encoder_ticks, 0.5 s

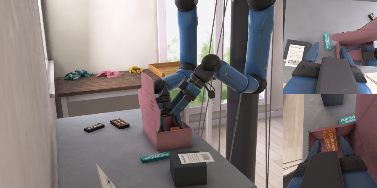R joints -18 -9 102 38 -63 -56, 429 30 72, 29 68 -68, 92 -40 -1, 64. L joints 0 -2 123 22 -87 -30, 511 131 206, 52 -38 -76, -59 -81 0, 70. Torso joints 805. Base. Camera 1384 1047 622, -59 -76 -27, -78 62 -5
1838,1948,3204,2482,1331,1410,64,2048,2023,3448,2302,1061,1702,70,805,0,0,2048

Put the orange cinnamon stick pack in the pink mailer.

1827,1961,3159,2496,1367,1390,64,2048,2023,3449,2302,1061,1703,70,805,0,0,2048
